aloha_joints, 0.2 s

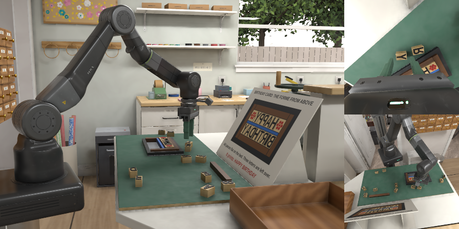R joints -13 49 69 0 62 62, 646 66 63, 0 0 -100, -76 -65 0, 46. Torso joints 482. Camera -27 -1054 355, 46 87 -16, 88 -47 0
[-0.224, 0.856, 1.212, -0.003, 1.076, 1.089, 0.42, 0.482]

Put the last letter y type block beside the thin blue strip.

[-0.223, 0.877, 1.223, -0.003, 1.042, 1.088, 0.42, 0.482]
